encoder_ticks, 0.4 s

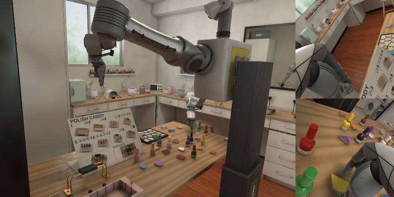R joints 57 62 -123 68 -21 55 25, 434 -413 30, -2 2 -100, -57 82 3, 25, tips 14 22 134, 17 80 136, 7 47 81, -11 44 72. L joints 36 104 -34 126 106 -44 -6, 525 397 450, 2 -2 -100, -75 66 -3, 0, tips 17 -41 133, 20 -54 135, 7 -47 74, -11 -44 65. Torso joints 904. Base. Camera -398 973 579, 69 -70 -19, -71 -71 3
2694,2752,653,2816,1807,2673,2336,25,14,22,134,17,80,136,7,47,81,-11,44,72,2453,3230,1664,3483,3251,1548,1985,0,17,-41,133,20,-54,135,7,-47,74,-11,-44,65,904,0,0,2048

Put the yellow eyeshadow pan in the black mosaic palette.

2677,2735,658,2791,1814,2672,2325,26,14,21,134,16,80,136,7,46,80,-11,44,72,2453,3229,1664,3483,3251,1548,1985,0,18,-45,133,19,-56,135,7,-47,74,-11,-44,65,904,0,0,2048
